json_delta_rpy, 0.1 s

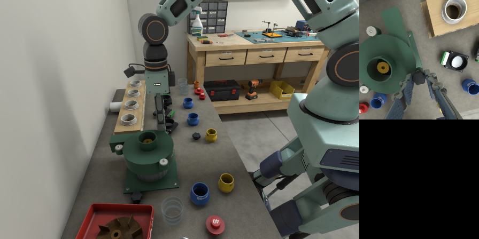R 529 67 146, 0 0 -100, 30 -95 0, 29. Base. Camera 356 551 505, 18 -80 -57, -98 -21 -2

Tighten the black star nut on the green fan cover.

{"arm": {"grip": 0.00}}
